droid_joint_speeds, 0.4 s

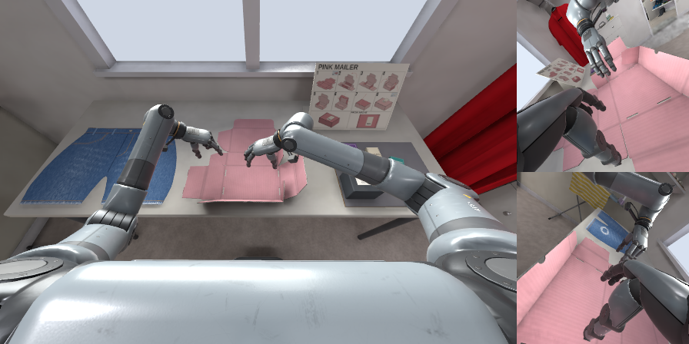R joints 39 45 -55 110 69 -57 -20, 498 -13 110, -1 0 -100, 18 98 0, 87, tips 17 -4 124, 28 98 125, 6 102 124, -17 100 121. L joints 22 29 -8 87 74 -86 -64, 567 206 91, 0 -14 -99, -17 98 -14, 52, tips 17 0 125, 28 -93 126, 6 -44 74, -13 -40 66. Torso joints 667. Base. Camera 119 1 667, 52 0 -85, 0 -100 0

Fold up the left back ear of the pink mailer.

[-0.11, -0.15, -0.13, -0.28, -0.10, 0.20, -0.18, 0.08, 0.000, -0.017, -0.003, 0.000, 0.009, -0.002, 0.000, -0.006, 0.001, 0.000, 0.000, 0.000, 0.07, -0.02, -0.03, -0.18, -0.03, 0.07, -0.10, 0.48, 0.000, -0.008, -0.004, -0.001, 0.008, -0.004, 0.000, 0.000, 0.000, 0.000, 0.001, 0.003, 0.000, 0.000, 0.000, 0.000]
